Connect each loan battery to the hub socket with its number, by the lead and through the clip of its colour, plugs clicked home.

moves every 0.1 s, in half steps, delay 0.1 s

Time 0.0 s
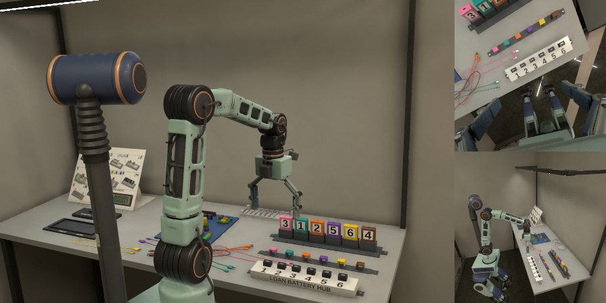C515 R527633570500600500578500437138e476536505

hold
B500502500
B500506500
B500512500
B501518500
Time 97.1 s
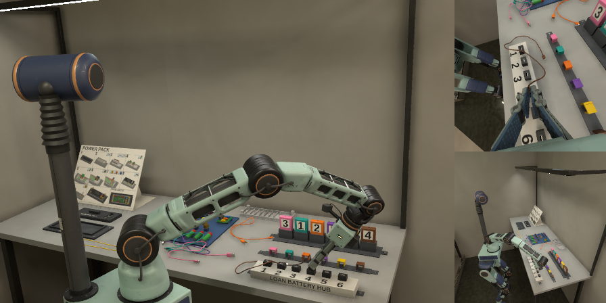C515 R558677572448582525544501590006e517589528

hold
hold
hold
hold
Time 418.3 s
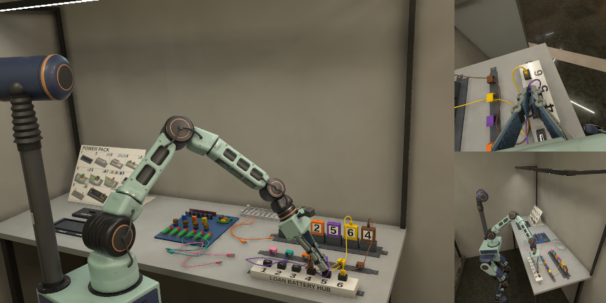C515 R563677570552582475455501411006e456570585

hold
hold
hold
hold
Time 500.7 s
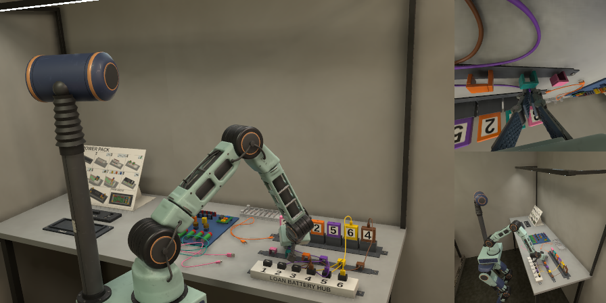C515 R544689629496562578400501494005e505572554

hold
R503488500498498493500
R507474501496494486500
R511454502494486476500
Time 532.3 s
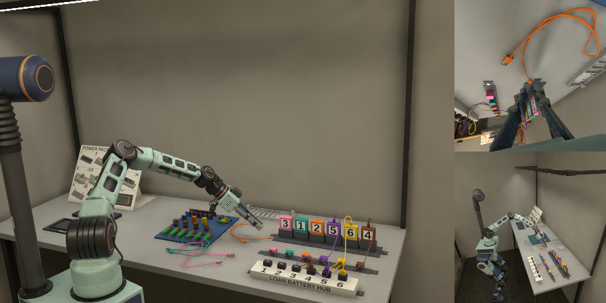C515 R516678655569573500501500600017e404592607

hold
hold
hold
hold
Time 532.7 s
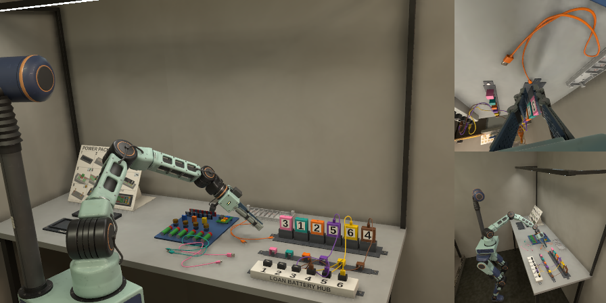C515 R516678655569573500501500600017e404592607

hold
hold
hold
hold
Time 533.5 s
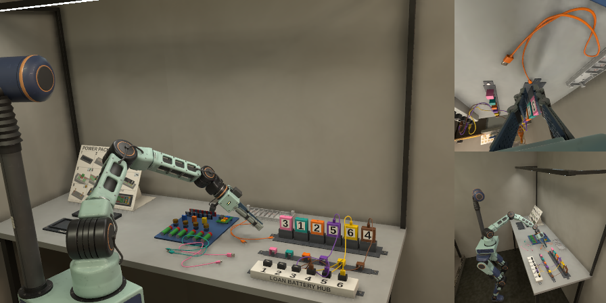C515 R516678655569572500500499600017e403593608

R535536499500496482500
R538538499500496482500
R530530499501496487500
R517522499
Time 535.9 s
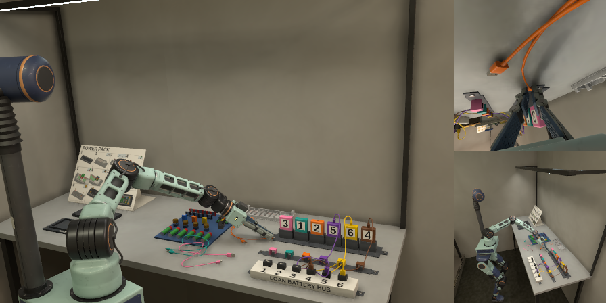C515 R525690654578562503497499600010e402610612

R499502502
R496496502
R490496499
R487496497500500500510
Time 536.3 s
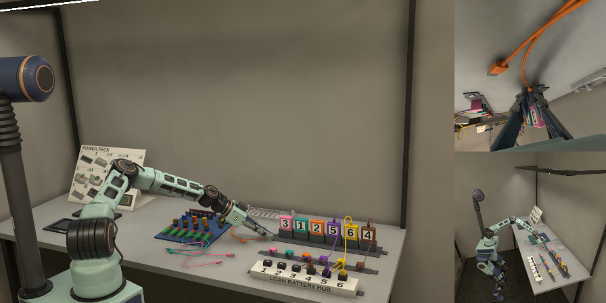C515 R525689655578562503497499600010e401609612

R490500496500500500506
hold
hold
hold
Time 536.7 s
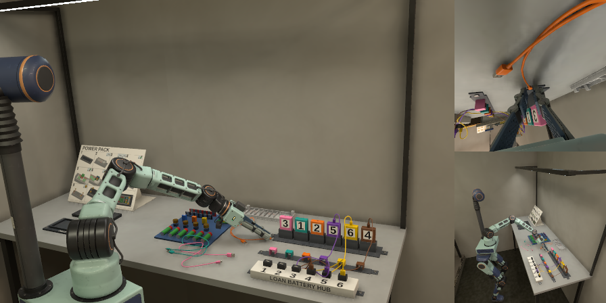C515 R523689654578562503497499600016e400608612

hold
R500504500
hold
hold
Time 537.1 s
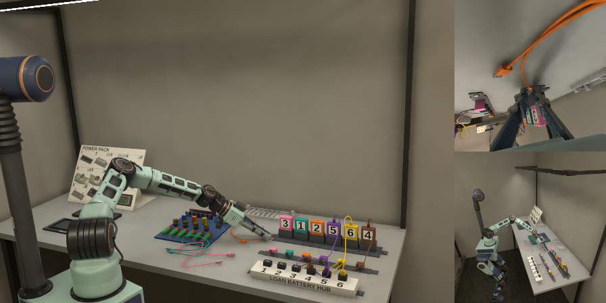C515 R523690654578562503497499600016e400609612

hold
hold
hold
hold
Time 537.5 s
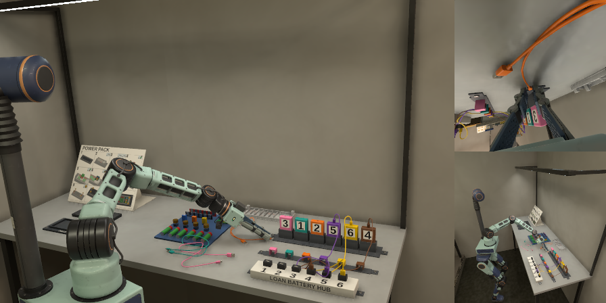C515 R523690654578562503497499600016e400609612

hold
hold
hold
hold
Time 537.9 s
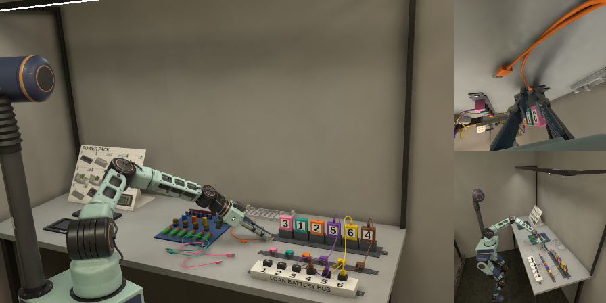C515 R523690654578562503497499600016e400609612

hold
hold
hold
hold
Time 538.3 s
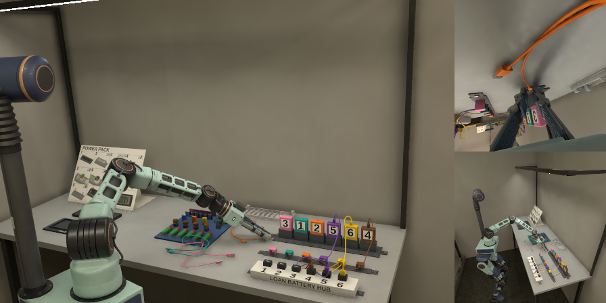C515 R523690654578562503497499600016e400609612

hold
hold
hold
hold
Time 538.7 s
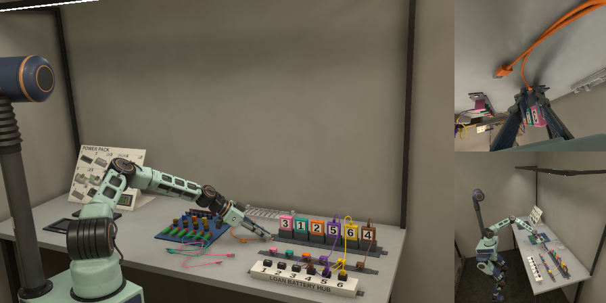C515 R523690654578562503497499600016e400609612

hold
hold
hold
hold
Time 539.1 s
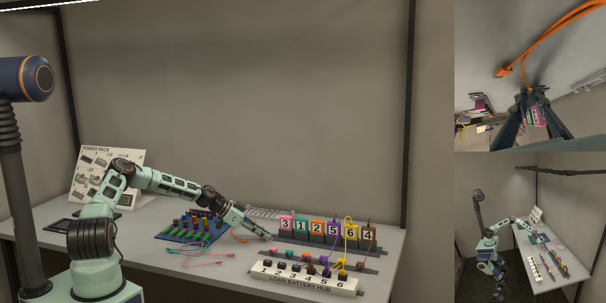C515 R523690654578562503497499600016e400609612

hold
hold
hold
hold
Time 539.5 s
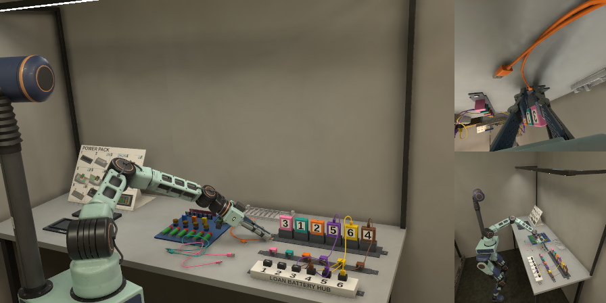C515 R523690654578562503497499600016e400609612

hold
hold
R500502500500500500484
hold
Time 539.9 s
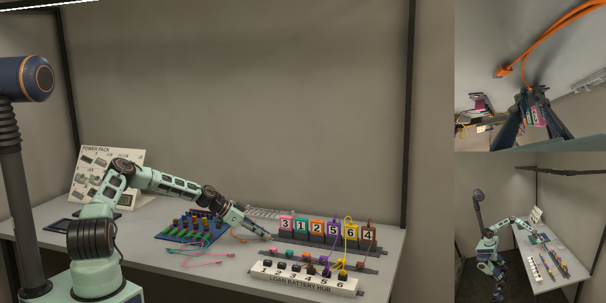C515 R523690654578562503497499600016e400609612

hold
hold
hold
hold
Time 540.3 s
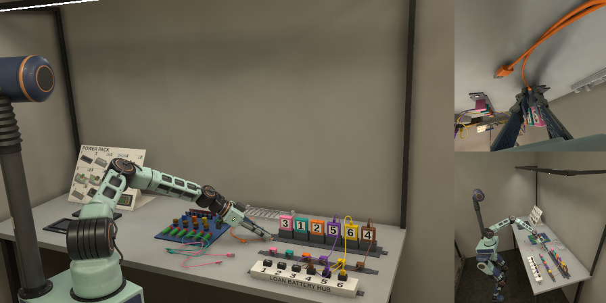C515 R523690654578562503497500600010e400609612

R502500501
R500492500
R499482502
R497462503
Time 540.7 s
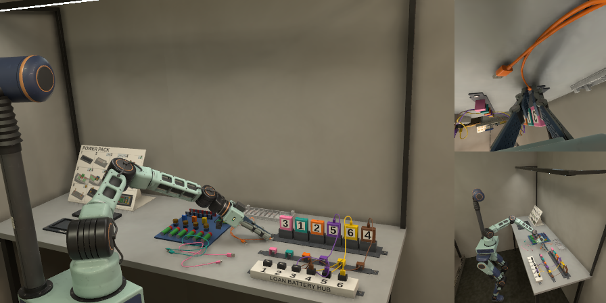C515 R523689654578562503497499600010e400607612

R495444503500500497500
R491418508501494496500
R487398512501488493500
R486390517501484490500
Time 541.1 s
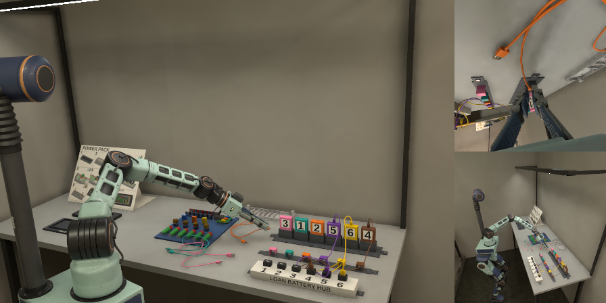C515 R521674655580560506493499600010e396596608

R483386522502480489500
R482380524503478487500
R482374524502478486500
R483378522505480486500
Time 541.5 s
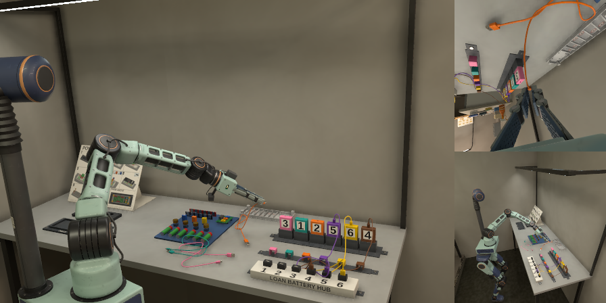C515 R517648660583553520478498597010e389580600

R487382524506480484500
R490380526509476481500
R493376526510474479500
R496376526513474479500
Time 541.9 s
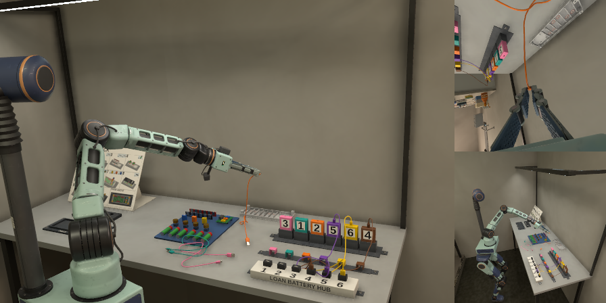C515 R515621665584541536461498592010e386567591

R496374529514472478500
R498380527514474478500
R498384527513474479500e521458460
R500384527513474479500e533456457
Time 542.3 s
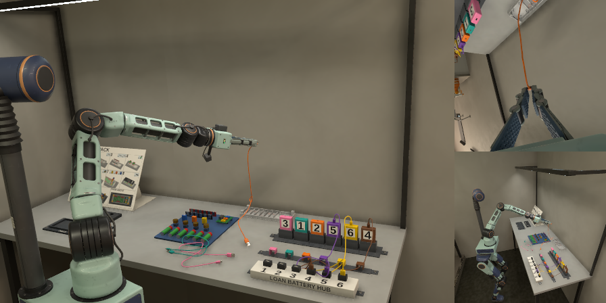C515 R514594671579523556443497582010e388558582

R503376524516474479500e540458455
R501380523516478482500e543464457
R504384520514480483500
R505382518516482485500
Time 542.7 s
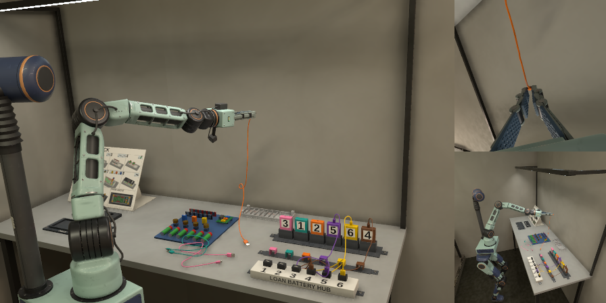C515 R514568676570506571429498571010e398550573

R507376517519482485500
R505388515518482486500
R507402514513484488500
R506426511511488491500
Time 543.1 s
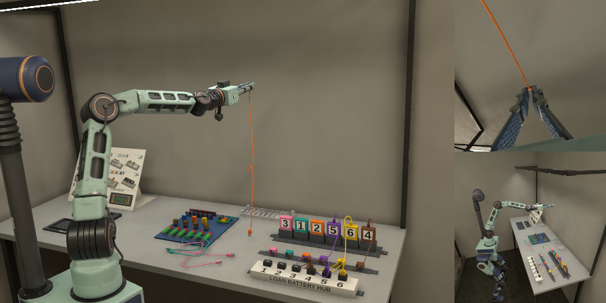C515 R516542680560489579420498560010e407547568

R502452507508492494500
R502476504
R502494501501500498500
R500500500
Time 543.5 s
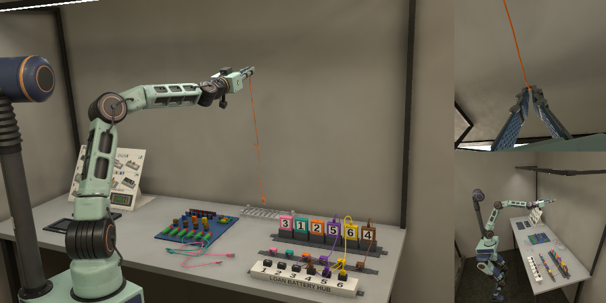C515 R516533681556483581418499557010e410547568

hold
hold
hold
hold
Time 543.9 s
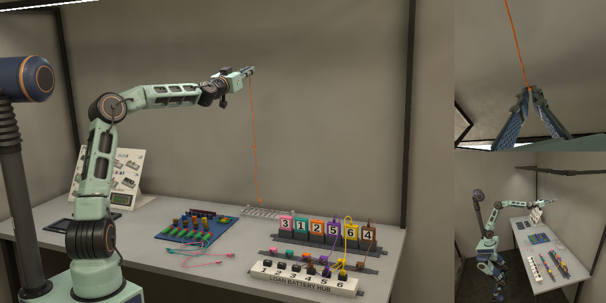C515 R516533681556483581418499557010e410547568

hold
hold
hold
hold
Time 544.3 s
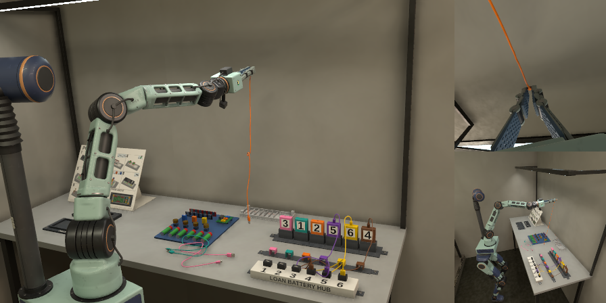C515 R516533681556483581418499557010e410547568

hold
hold
hold
hold
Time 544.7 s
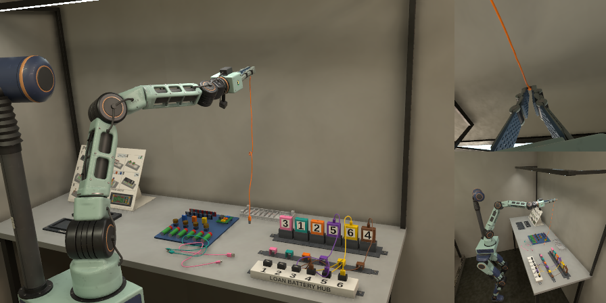C515 R516533681556483581418499557010e410547568

hold
hold
hold
hold
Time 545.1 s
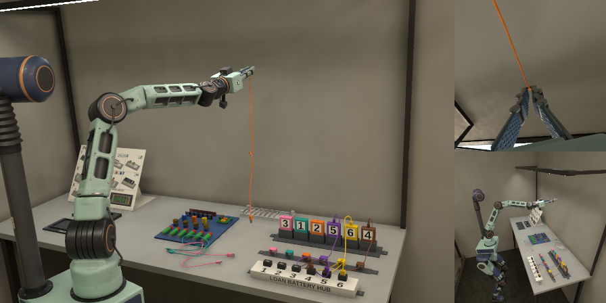C515 R516533681556483581418499557010e410547568

hold
hold
hold
hold
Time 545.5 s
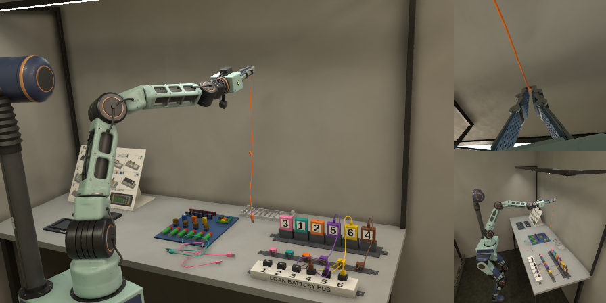C515 R516533681556483581418499557010e410547568

hold
hold
hold
hold
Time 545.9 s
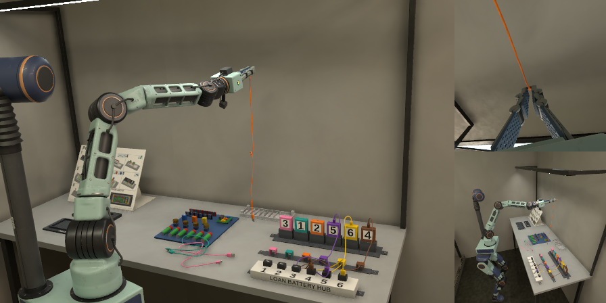C515 R516533681556483581418499557010e410547568

hold
hold
hold
hold
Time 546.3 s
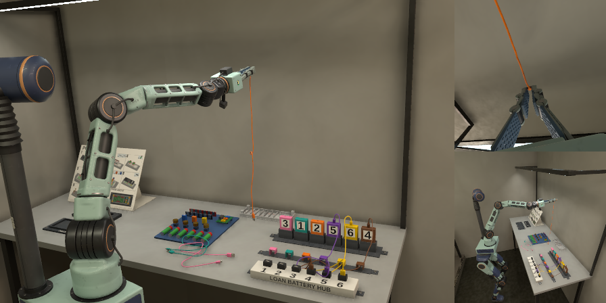C515 R516533681556483581418499557010e410547568

hold
hold
hold
hold
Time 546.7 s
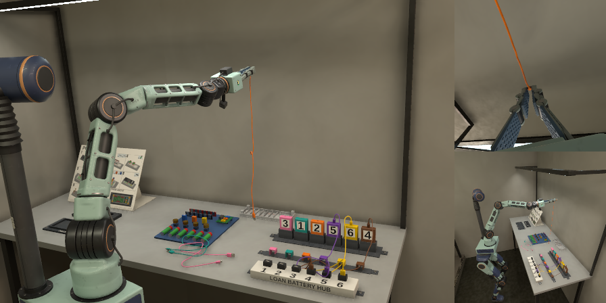C515 R516533681556483581418499557010e410547568

hold
hold
hold
hold
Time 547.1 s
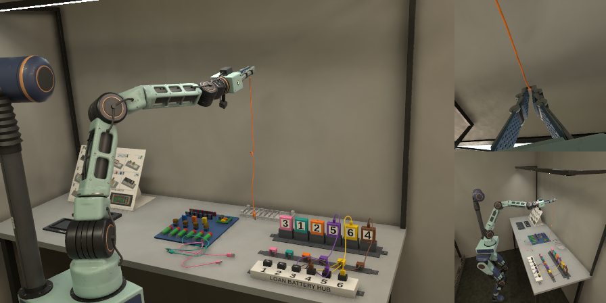C515 R516533681556483581418499557010e410547568

hold
hold
hold
hold
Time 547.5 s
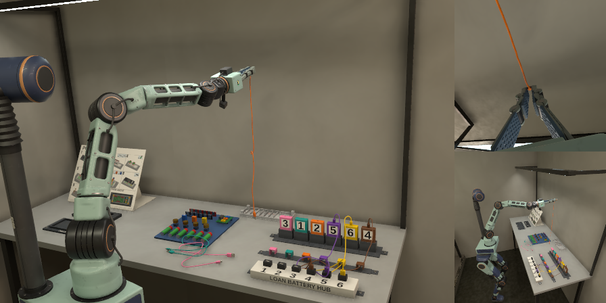C515 R516533681556483581418499557010e410547568

hold
hold
hold
hold
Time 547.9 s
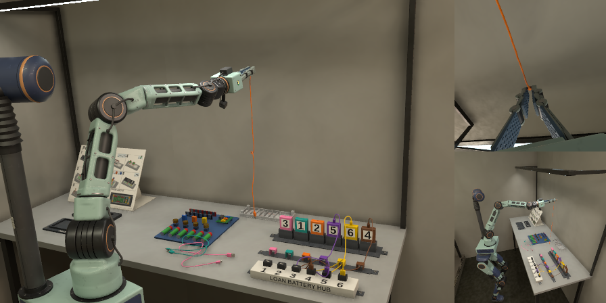C515 R516533681556483581418499557010e410547568

hold
hold
hold
hold
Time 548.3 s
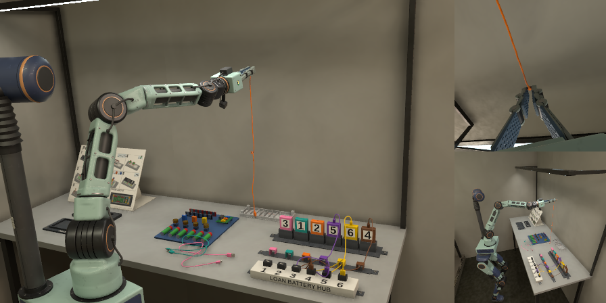C515 R516533681556483581418499557010e410547568

hold
hold
hold
hold
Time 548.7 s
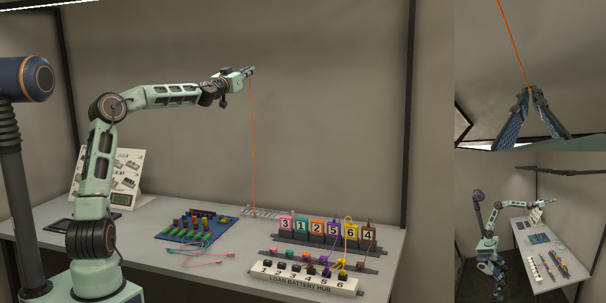C515 R516533681556483581418499557010e410547568

hold
hold
hold
hold
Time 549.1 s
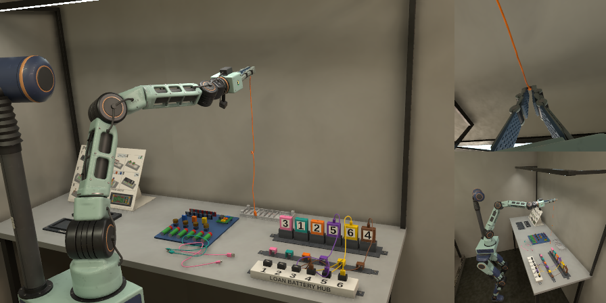C515 R516533681556483581418499557010e410547568

hold
hold
hold
hold
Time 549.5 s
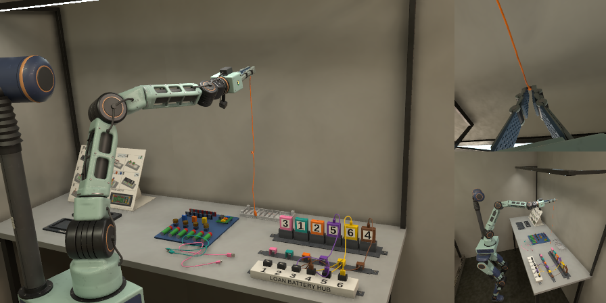C515 R516533681556483581418499557010e410547568

hold
hold
hold
hold
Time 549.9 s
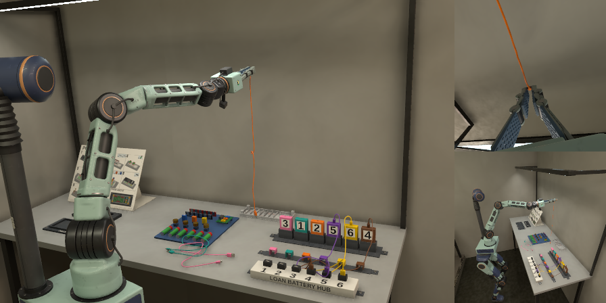C515 R516533681556483581418499557010e410547568

hold
hold
hold
hold
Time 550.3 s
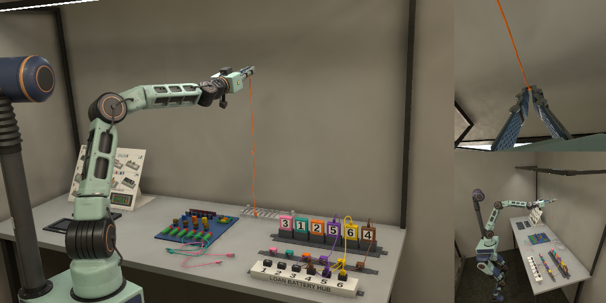C515 R516533681556483581418499557010e410547568

hold
hold
hold
hold
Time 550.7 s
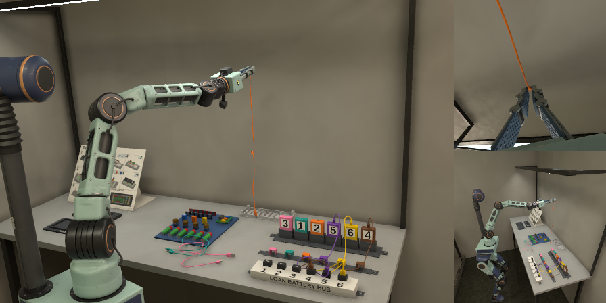C515 R516533681556483581418499557010e410547568

hold
hold
hold
hold
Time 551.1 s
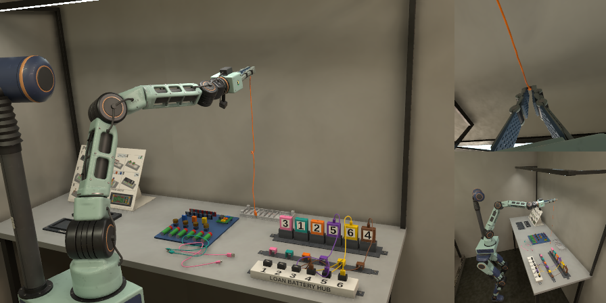C515 R516533681556483581418499557010e410547568

hold
hold
hold
hold
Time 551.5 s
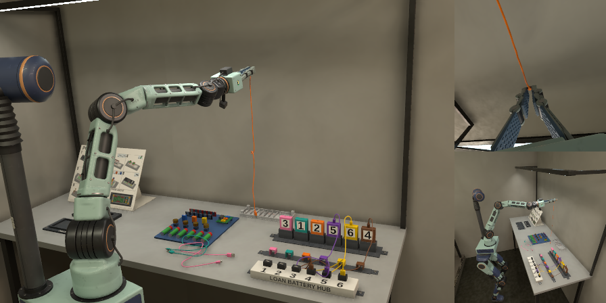C515 R516533681556483581418499557010e410547568

hold
hold
hold
hold
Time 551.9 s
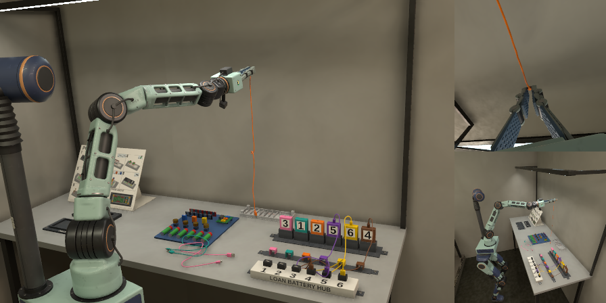C515 R516533681556483581418499557010e410547568

hold
hold
hold
hold
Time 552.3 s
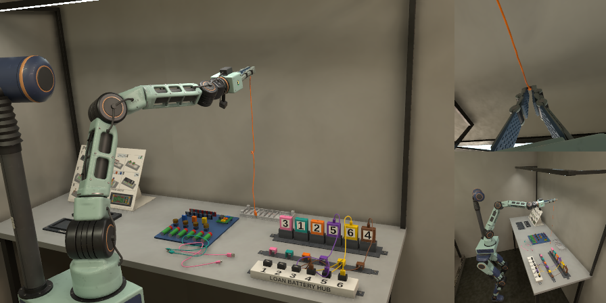C515 R516533681556483581418499557010e410547568

hold
hold
hold
hold
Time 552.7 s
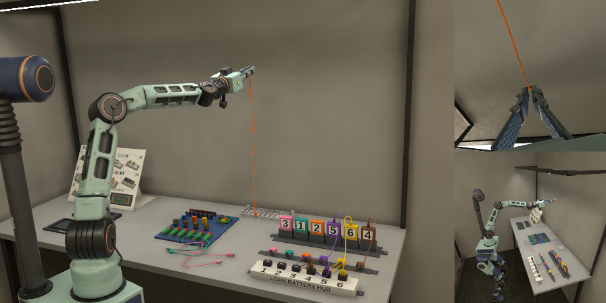C515 R516533681556483581418499557010e410547568

hold
hold
hold
hold
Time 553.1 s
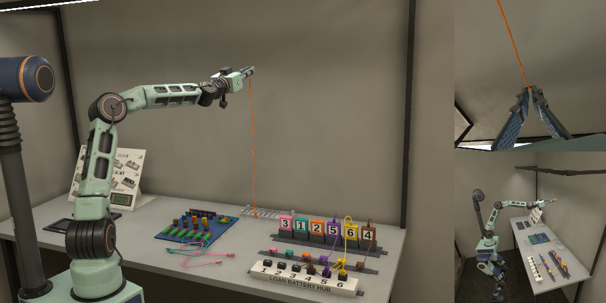C515 R516533681556483581418499557010e410547568

hold
hold
hold
hold
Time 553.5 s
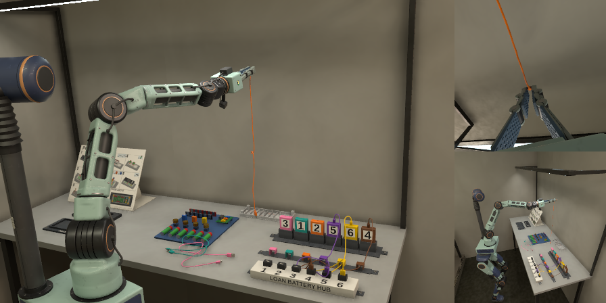C515 R516533681556483581418499557010e410547568

hold
hold
hold
hold
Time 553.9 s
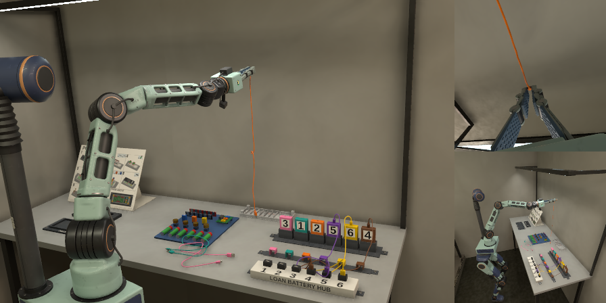C515 R516533681556483581418499557010e410547568

hold
hold
hold
hold
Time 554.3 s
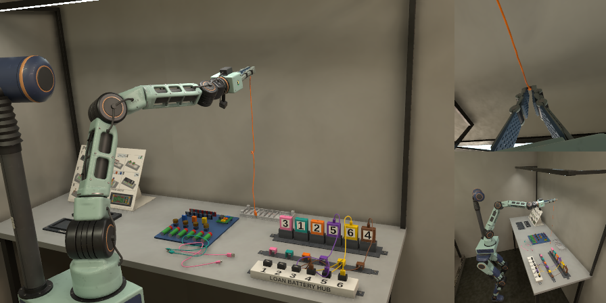C515 R516533681556483581418499557010e410547568

hold
hold
hold
hold
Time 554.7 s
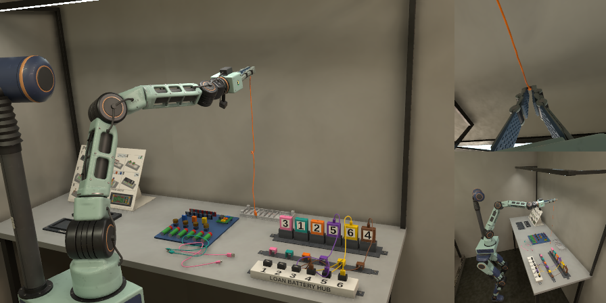C515 R516533681556483581418499557010e410547568

hold
hold
hold
hold
